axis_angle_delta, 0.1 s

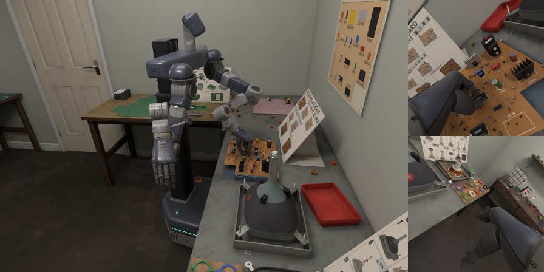R 201 -602 918, 0 0 -100, 50 -86 0, 96, tips 15 -12 123, 21 106 124, 4 106 125, -13 107 122, -28 104 102. L 368 -163 788, 0 1 -100, -99 -15 0, 4, tips 15 -34 125, 16 -60 127, 7 -45 62, -10 -43 56, -22 -42 51. Base. Camera 607 -1210 1443, -36 81 -46, 93 37 -6

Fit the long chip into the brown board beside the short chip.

right position: 0.0 0.0 0.0; rotation: -0.97 0.25 -0.01 0.1
left position: 0.0 0.0 -0.1; rotation: 0.80 0.53 0.27 0.1; gripper: 0.8; thumb: 0.0 0.4 -0.1; index: 0.0 -0.3 -0.1; ring: 0.0 0.1 0.0; little: 0.1 0.0 0.0
base: 0.0 0.0 0.0
